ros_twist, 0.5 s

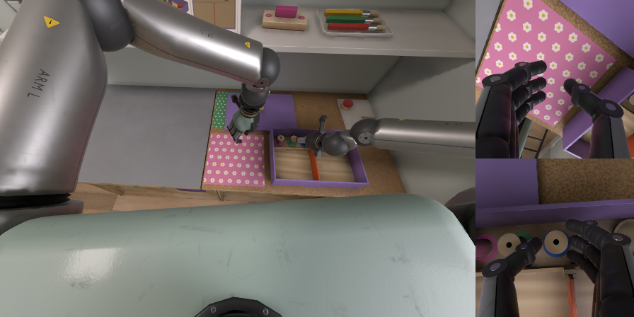R 484 -343 45, 58 -9 -81, -11 -99 3, 35, tips 0 -26 145, 23 22 146, 0 27 147, -23 23 146. L 480 -47 123, 10 12 -99, 39 -92 -7, 22, tips 0 21 145, 23 -19 146, 0 -19 146, -23 -19 146. Base. Head -4 64. Camera 117 -7 651, 44 -3 -90, -6 -100 0

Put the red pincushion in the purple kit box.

right_twist: {linear: {x: 0.000, y: 0.000, z: 0.029}, angular: {x: 0.00, y: 0.00, z: 0.00}}
right_gripper: {position: 0.035}
right_thumb: {thumb_x: 0.000, thumb_y: 0.000, thumb_z: 0.000}
right_index: {index_x: 0.000, index_y: 0.001, index_z: 0.002}
right_middle: {middle_x: 0.000, middle_y: 0.000, middle_z: 0.000}
right_ring: {ring_x: 0.000, ring_y: 0.001, ring_z: 0.002}
left_twist: {linear: {x: 0.000, y: 0.000, z: 0.000}, angular: {x: 0.00, y: 0.00, z: 0.00}}
left_gripper: {position: 0.022}
left_thumb: {thumb_x: 0.000, thumb_y: 0.000, thumb_z: 0.000}
left_index: {index_x: 0.000, index_y: 0.000, index_z: 0.000}
left_middle: {middle_x: 0.000, middle_y: 0.000, middle_z: 0.000}
left_ring: {ring_x: 0.000, ring_y: 0.000, ring_z: 0.000}
cmd_vel: {linear: {x: 0.000, y: 0.000}, angular: {z: 0.000}}
head: {pan: 0.00, tilt: 0.00}
